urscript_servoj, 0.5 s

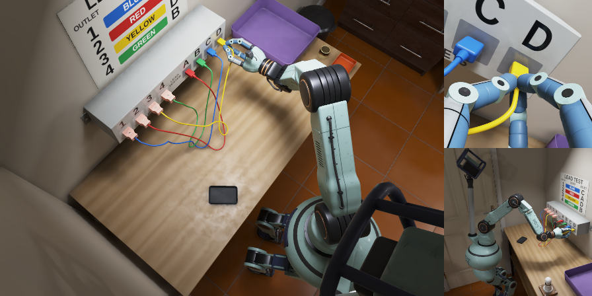R joints 58 39 104 135 69 -62, 468 -502 1041, 96 -29 -5, -29 -96 0, 2, tips 0 -10 147, 7 3 146, -9 5 147. Torso joints 242. Base. Camera 267 280 1978, 9 -38 -92, -94 -33 4
servoj([1.0208, 0.6844, 1.8163, 2.3558, 1.2016, -1.0800])
rq_move(251)
set_thumb([0.000, -0.010, 0.147])
set_index([0.007, 0.003, 0.146])
set_middle([-0.009, 0.005, 0.147])
set_torso([0.242])
set_base([0.000, 0.000, 0.0000])

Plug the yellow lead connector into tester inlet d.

servoj([1.0113, 0.6922, 1.8010, 2.3630, 1.1916, -1.0785])
rq_move(226)
set_thumb([0.000, -0.016, 0.147])
set_index([0.015, 0.009, 0.147])
set_middle([-0.014, 0.008, 0.147])
set_base([0.000, 0.000, -0.0003])
